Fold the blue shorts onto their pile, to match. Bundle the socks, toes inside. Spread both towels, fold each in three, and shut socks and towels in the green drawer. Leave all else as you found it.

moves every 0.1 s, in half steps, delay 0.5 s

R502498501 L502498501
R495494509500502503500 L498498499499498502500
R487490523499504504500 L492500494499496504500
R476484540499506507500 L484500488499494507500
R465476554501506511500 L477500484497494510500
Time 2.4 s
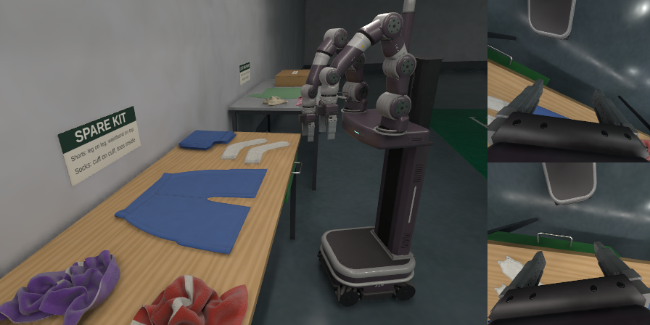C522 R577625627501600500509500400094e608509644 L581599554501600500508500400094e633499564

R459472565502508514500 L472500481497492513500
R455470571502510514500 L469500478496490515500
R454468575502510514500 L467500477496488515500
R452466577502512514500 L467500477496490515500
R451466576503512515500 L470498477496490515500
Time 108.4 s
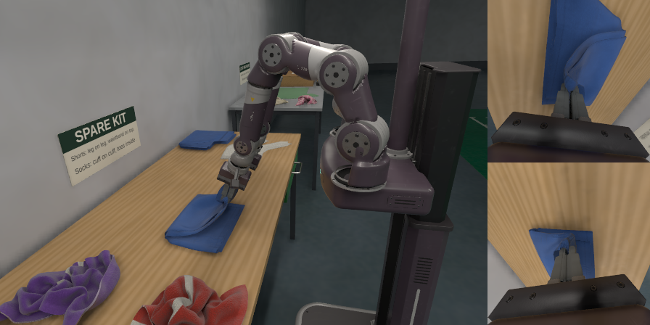C522 R489629509457590498588541475004e537513511 L480630478463590522411459519007e523514451

R522526494500500523500 L519524492511500519500
R519524495498500522500 L516522492511500519500
R518522496500502520500 L515522494512500517500
R515518497499502517500 L513518493509500515500
R512512497500500513500 L511512493507500511500
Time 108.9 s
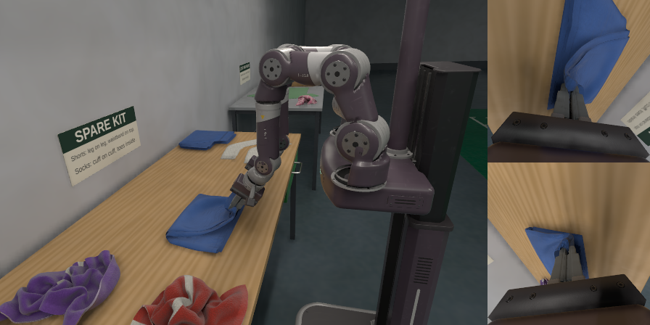C522 R496637507440580497578558475004e534524509 L486638476448580531420442514007e522524454

R510508500 L507506495e456528537
R506502502500500503500 L502502497500498503500
R503500502 Le457514532
L502500497500500500500
hold
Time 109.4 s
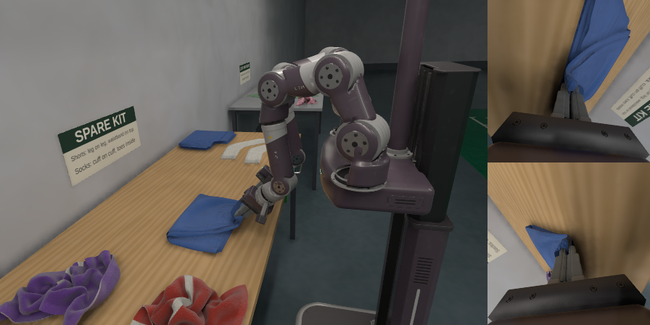C522 R499643505427568496567570474004e533536506 L489643475437568538429430509007e521536456

hold
hold
L503498500500500500500
hold
hold
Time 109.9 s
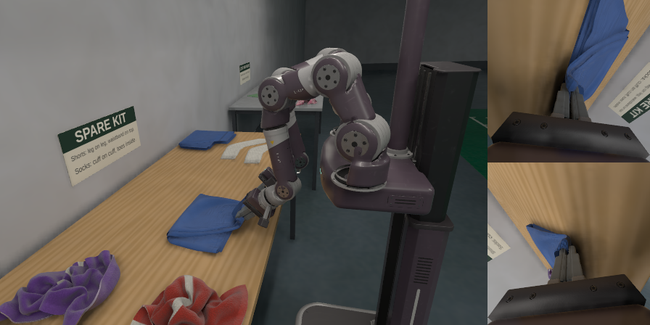C522 R500643505425566496565572475004e532537506 L490644475436566539430429508007e521537456

R502500501
R502500501500502500510 L501500498500500500504
R502500501500502500507 L500500497
R500502503500500497518 L500502497498500499513
hold
L502500501498498499500
R502500501500502500500
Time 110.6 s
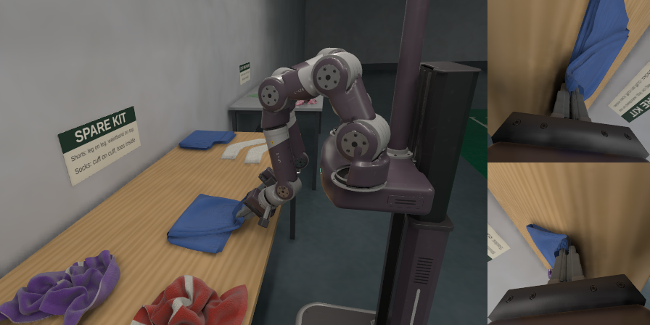C522 R500643505425566496565572474004e532537506 L490644475436566539431428508007e522537456

hold
hold
hold
R510498497 L508498496
R519496495 L518496494
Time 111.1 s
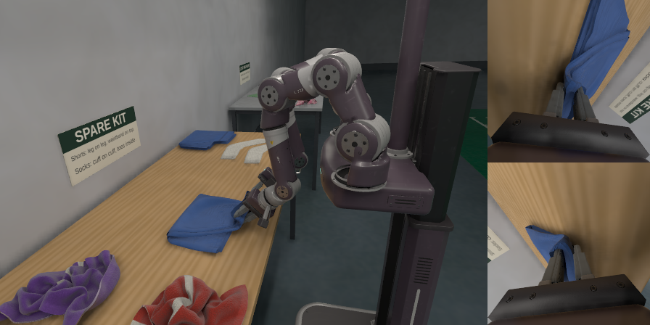C522 R500644506426567496566571474022e532537506 L490644475436567538430429508022e522537457

R528494494 L526494490
R533492493502498501500 L533492487502502501500
R537490491501498498500 L537490486501502498500
R535488492500500497500 L538486484498500496500
R522492497500500497500 L538484484497500495497
R508496499 L529486489497500495490
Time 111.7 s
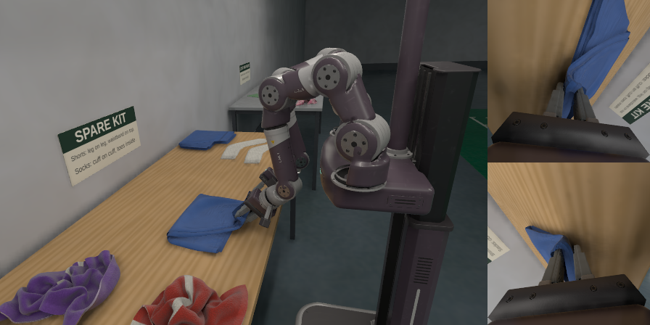C522 R502643505426567496566571474022e533537505 L492644474436567538430429508022e523536457

L514494495498500496503
L504498498
hold
hold
hold
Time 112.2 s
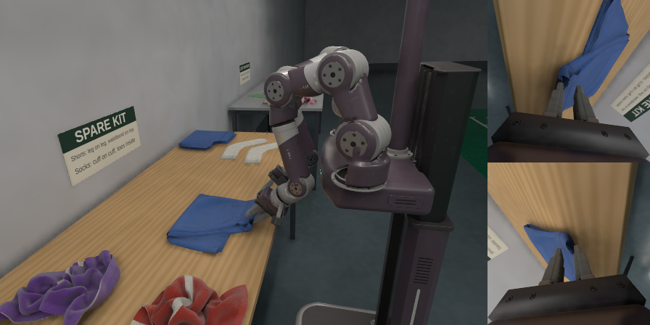C522 R510641504427569496567570474022e535536502 L502641470439570537428431509012e527532458

hold
hold
R500490500499500494500 L497492498497500498500
R497480500499500489500 L494482495496500492500
R496470502498498483500 L490474490494500488500
R494464501497498478500 L487468487492500484500
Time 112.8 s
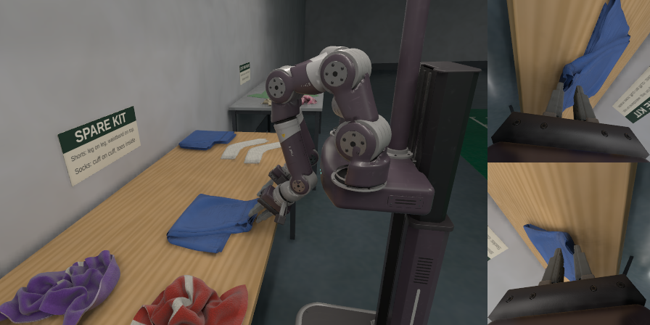C522 R510641504427569496567570474022e535536502 L502640469439571537427432510022e527532457

R489462501498498473500 L483466486488500480500
R483464502499500472500 L478468486486500479500
R479470501502500471500 L475474486484500478500
R476476502502500471500 L473478486483498476500
R474480500504500472500 L471480485482498478500
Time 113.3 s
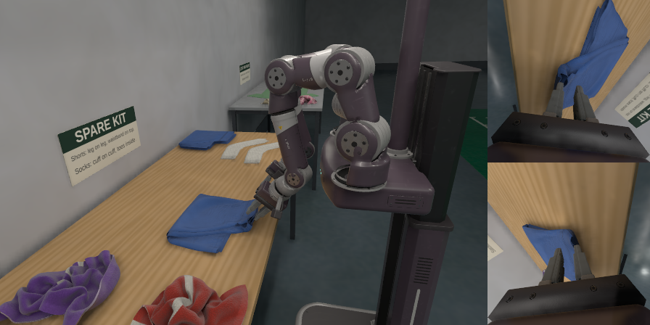C522 R509636504436577494575561474022e537524506 L500635468446577534422439512022e526522452

R474482500504500472500 L470482487482500478500
R472486496502500471500 L470486487483500476500
R471490495502500471504 L470490484484500475504
R468494495503500470500e464502497 L466494481484498475500e487498495
R467496497503500470517e474502497 L462494480486498476517e469510494
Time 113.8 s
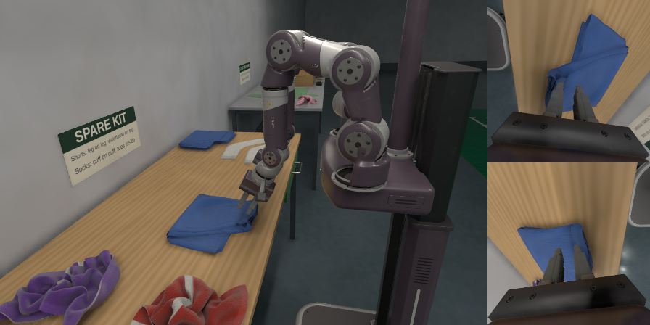C522 R503629504458591496588540475022e541509509 L493629464463590521411459520022e526508445

R467498497503500474500e467520497 L460496479489500476500e462516493
R467498497503500477507e482512501 L462498480490500477507e461520495
R471498498502500481500e467524497 L468498483491500483500e480512497
R481500498501500486500e482512501 L478498486493500487500e476518499
R491500498501500493500e484512498 L491498493e486508499
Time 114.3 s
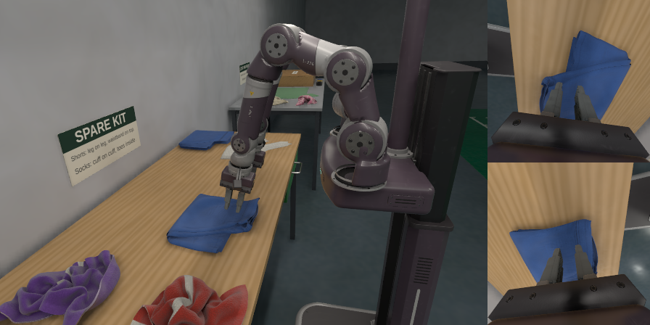C522 R494626503484599498596515476039e535508508 L483626459484599507404483523039e521507443

Re494506501 L498500499e492504501
hold
hold
hold
hold
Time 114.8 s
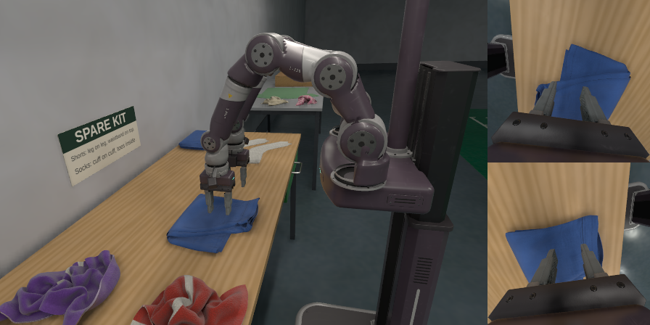C522 R487626503500600500597500476046e529513508 L476626455500600500403500524046e514511442

B503501500
B513504500
B527509501
B540513501
B548516501
B553517502
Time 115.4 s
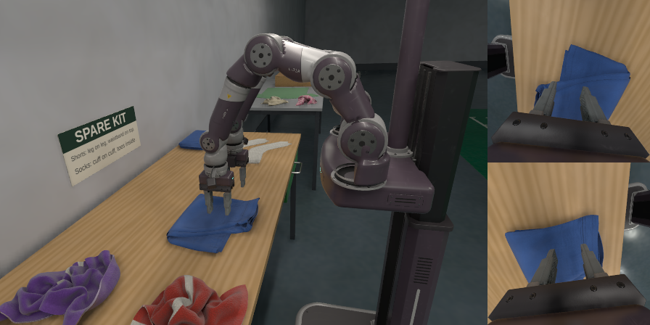C522 R487626503500600500597500476046e528513508 L475626456499600500403499524046e513511442

B554518502
B550516501
B541513501
B530510501
R509494502 B517506501
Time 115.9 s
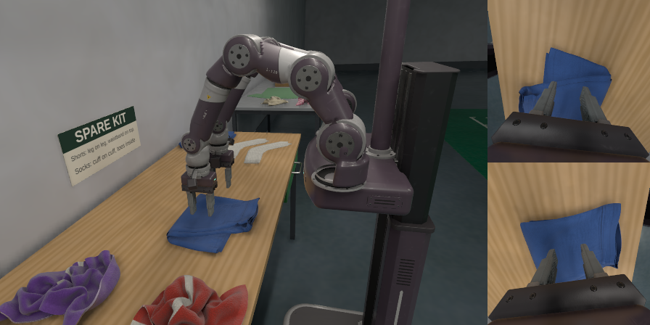C522 R467626501500600500597500476046e506514506 L456626454499600500403499524046e491511440

hold
hold
hold
hold
hold
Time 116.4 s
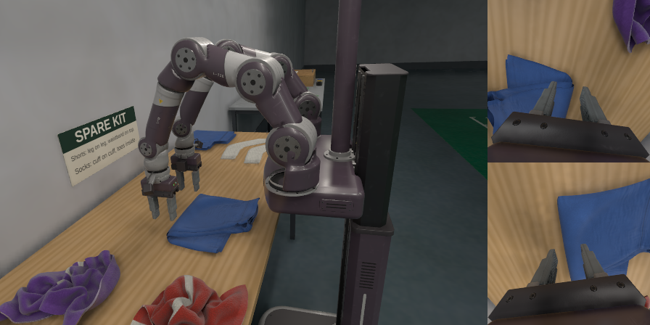C522 R443626499500600500597500477046e485513504 L432626451500600500403500523046e470511438

hold
R503498500
hold
hold
hold
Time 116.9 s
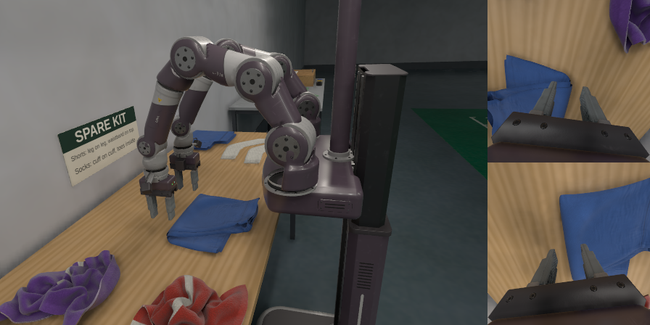C522 R444626499500600500597500477046e485513504 L433626451499600500403499523046e470511438

R503506510500500497500 L503504510500500497500
R507512521498500493500 L504512521498500493500
R513518533496500489500 L507518533496500489500
R515522540497500488500 L511522541497500485500
R515524542498502486500 L511524544497502485500
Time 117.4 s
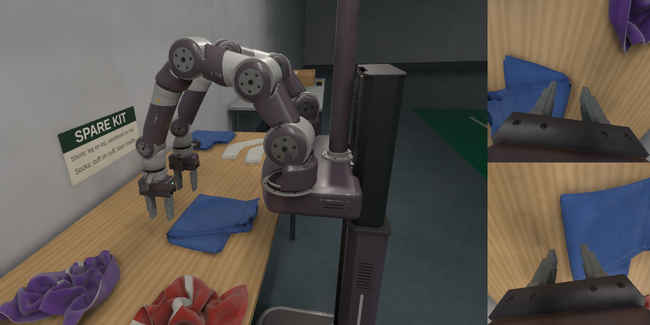C522 R444626499500600500597500477046e485513504 L432626451499600500403499523046e470511438

R515524542497502485500 L510524543498502486500
R511520534497500488500 L507520533499500489500
R510514523499500492500 L506514525499500492500
R509506512 L505506514
hold
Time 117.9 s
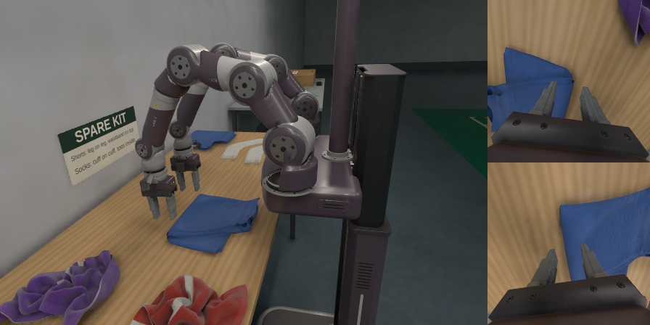C522 R446631506508600498597491477046e481518510 L434631459509600497403509523046e466518445

R503498500
L501498498500500500500
hold
hold
R501504498 L503504500
